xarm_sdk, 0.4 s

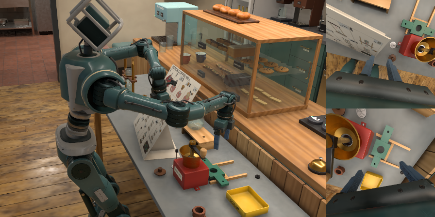R 549 -333 195, -1 -1 -100, 81 59 -2, 104. L 346 -108 263, 14 1 -99, 5 -100 -1, 36. Base. Camera -217 -1519 982, 34 84 -42, 93 -36 3
right.set_servo_cartesian([548.5, -333.1, 195.1, -179.1, 0.1, 126.2])
right.set_gripper_position(801)
left.set_servo_cartesian([345.6, -108.3, 262.8, -179.6, -8.1, 2.8])
left.set_gripper_position(275)
base.move(0.0, 0.0, 0.0)

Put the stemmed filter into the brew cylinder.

right.set_servo_cartesian([557.9, -324.4, 155.5, -179.1, 0.0, 144.2])
left.set_servo_cartesian([366.3, -181.8, 213.9, -179.9, -10.9, -8.0])
base.move(-0.1, 0.2, 0.0)
